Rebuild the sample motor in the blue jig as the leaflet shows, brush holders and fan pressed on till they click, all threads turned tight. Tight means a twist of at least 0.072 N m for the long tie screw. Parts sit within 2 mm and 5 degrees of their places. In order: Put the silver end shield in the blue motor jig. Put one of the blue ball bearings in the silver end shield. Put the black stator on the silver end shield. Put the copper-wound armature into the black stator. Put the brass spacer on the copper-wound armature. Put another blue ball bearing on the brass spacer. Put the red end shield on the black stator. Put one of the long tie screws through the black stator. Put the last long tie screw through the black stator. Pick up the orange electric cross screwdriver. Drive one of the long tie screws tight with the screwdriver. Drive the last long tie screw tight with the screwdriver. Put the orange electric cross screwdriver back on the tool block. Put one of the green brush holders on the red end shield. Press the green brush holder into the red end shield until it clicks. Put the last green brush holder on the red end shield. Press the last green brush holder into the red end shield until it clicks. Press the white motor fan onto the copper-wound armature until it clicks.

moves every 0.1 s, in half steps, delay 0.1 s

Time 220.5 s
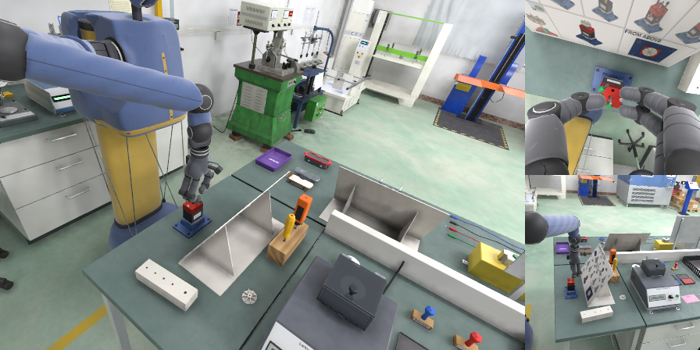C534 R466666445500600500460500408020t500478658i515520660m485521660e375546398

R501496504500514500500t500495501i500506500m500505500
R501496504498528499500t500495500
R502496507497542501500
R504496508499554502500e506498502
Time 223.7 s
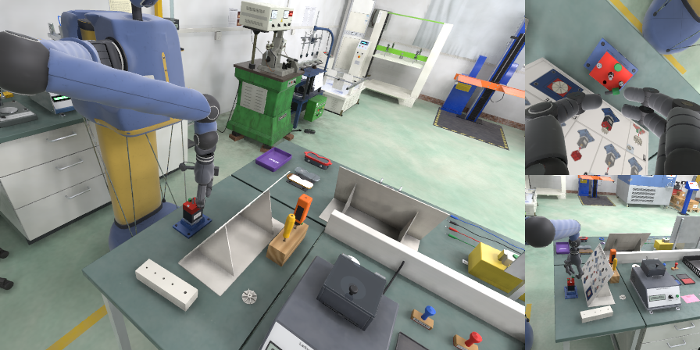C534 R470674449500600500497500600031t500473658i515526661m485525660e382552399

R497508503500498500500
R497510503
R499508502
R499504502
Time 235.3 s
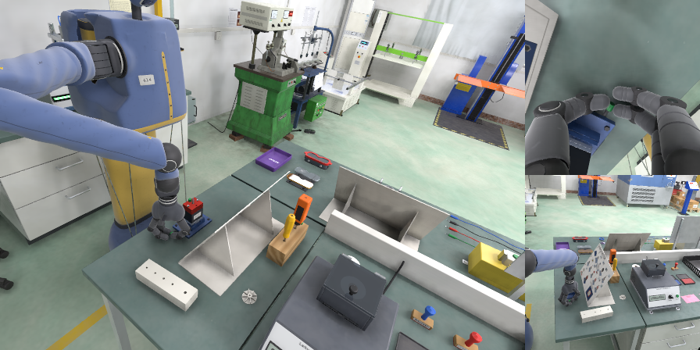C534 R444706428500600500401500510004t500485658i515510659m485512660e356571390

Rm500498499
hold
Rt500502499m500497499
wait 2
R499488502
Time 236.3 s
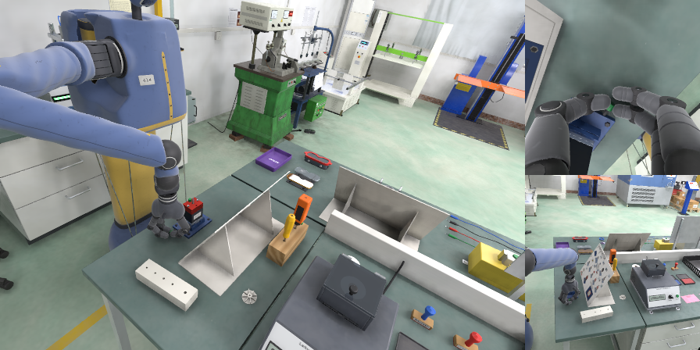C534 R444703428500600500401500510002t500486658i515509659m485511660e354569390

R500480500505514497500
R499478497508522494500
R498476493512528495500
R495472488516536495500
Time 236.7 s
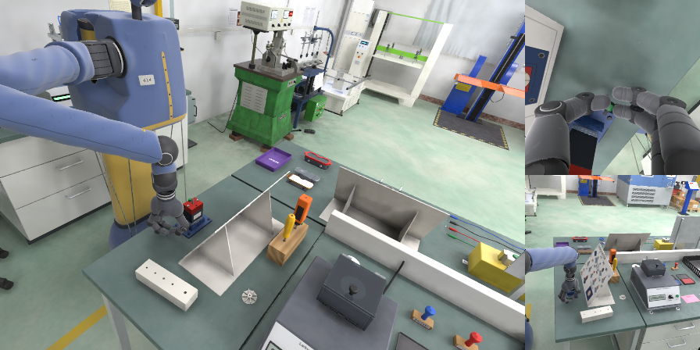C534 R443699427503600505402502522002t500486658i515509659m485511660e347569390

R497470482518540495500e433508500
R497472476520542496500e437508501
R500474475522544496500
R500476473522544496500
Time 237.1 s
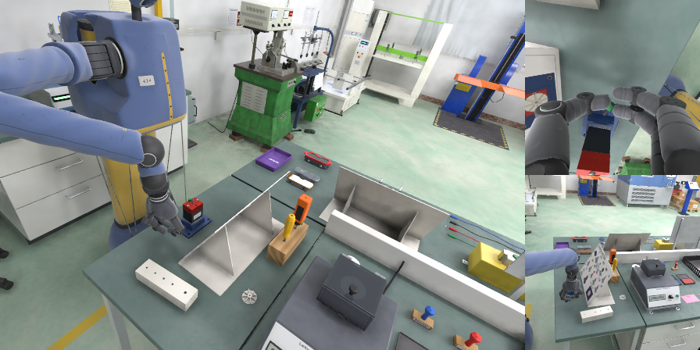C534 R443693423509598517413500549002t500486658i515509659m485511660e334571390

R501480471523544499500
R503478470525544500500
R506480468525544501500
R506484468524542503500
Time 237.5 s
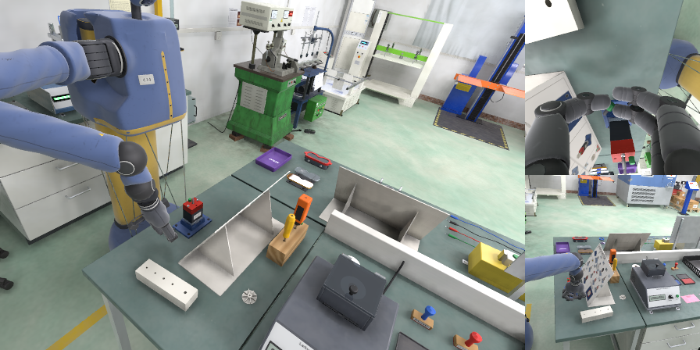C534 R444689417517594529433490574002t500486658i515509659m485511660e324575391

R510484468526540504500
R510486468528540505500e484512503
R510488468529540507500
R512488468529540509500
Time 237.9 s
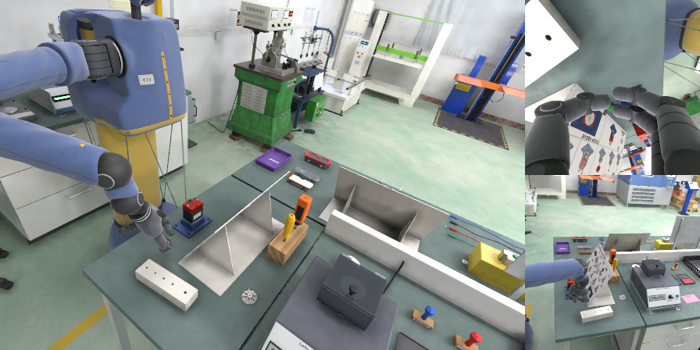C534 R446687410525588541458472586002t500486658i515509659m485511660e320577391

R514488469529538509500
R516490469531538510500
R516490469532538512500
R516492469531536514500
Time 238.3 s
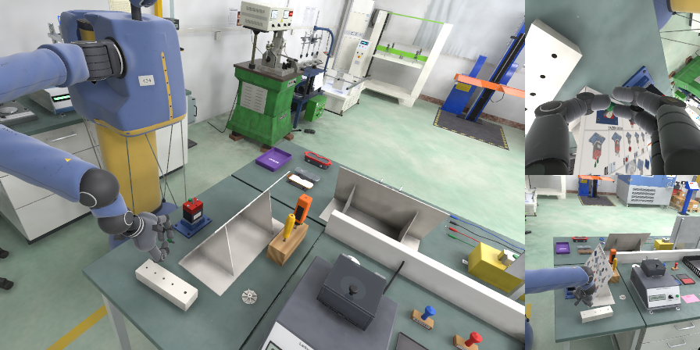C534 R449685403531580552486450585002t500486658i515509659m485511660e320581391

R518492470531534514500
R518492470533532515500
R518492470535532515500
R518494470534530517500e529520494
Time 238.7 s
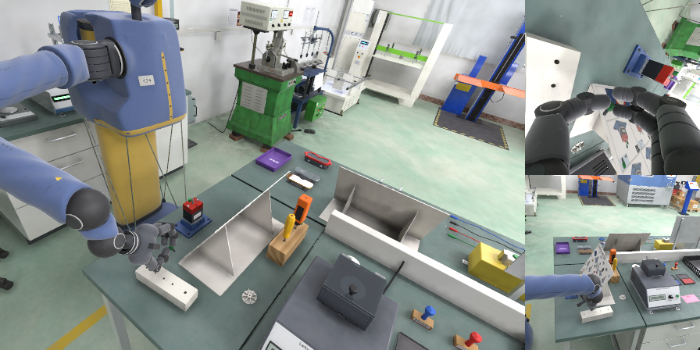C534 R453683396537570561512431571002t500486658i515509659m485511660e324585391

R517494472534530517500e528520498
R519492472534528519500
R519494472536528520500
R521498473537526522500
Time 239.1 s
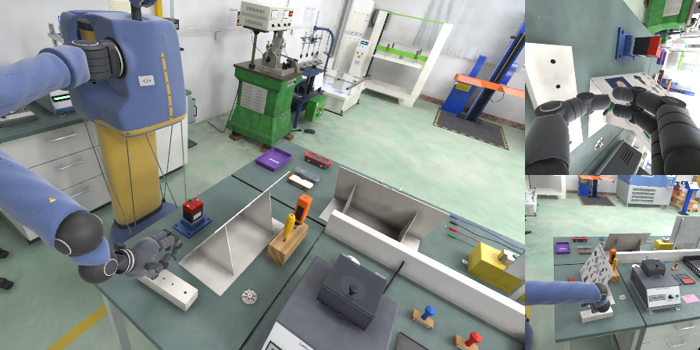C534 R456682390541560569532420550002t500486658i515509659m485511660e328588390

R520496471537524522500
R522494471537522522500
R520498475537522522500
R523496474539520523500
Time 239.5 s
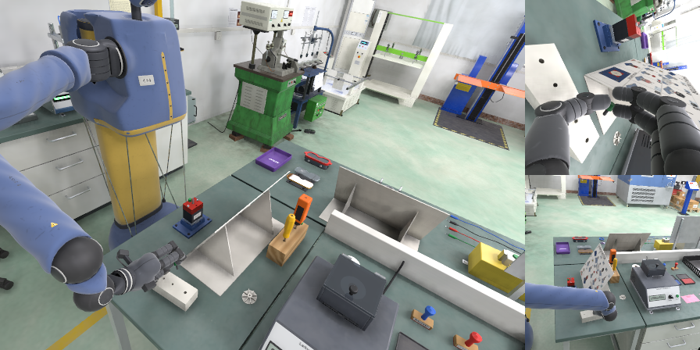C534 R462681383546545576555418516002t500486658i515509659m485511660e339596390

R521498473538518525500
R523498474538516525500
R522498476540514525500
R522500477540512525500e606514510
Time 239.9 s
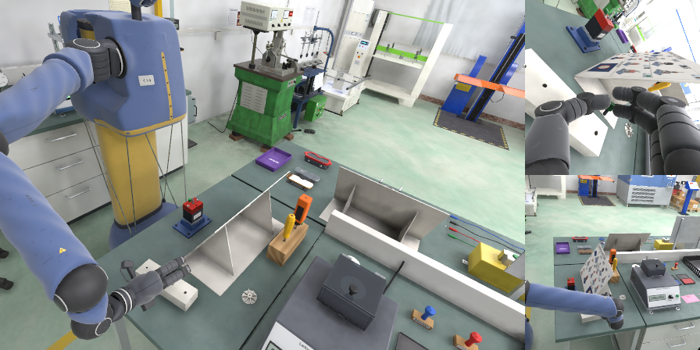C534 R466681377550531581569429486002t500486658i515509659m485511660e355601390

R524500476540512525500
R520500477538510527500
R519500479536506524500e587534523
R517504485531504520500e565542520
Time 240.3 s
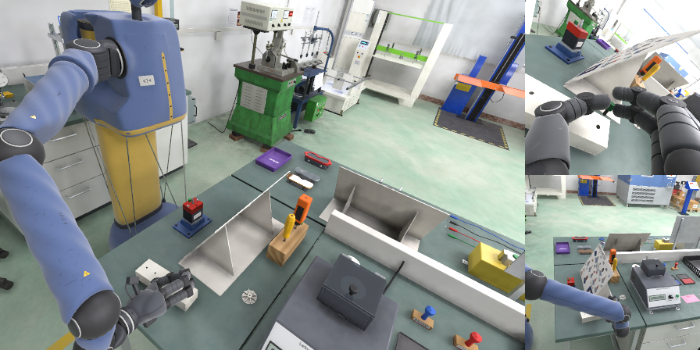C534 R471682371552517584578451462002t500486658i515509659m485511660e372604393

R511510491526504517500e545548516
R503516497e527544515
R499520502505502504500e515538511
R499512504
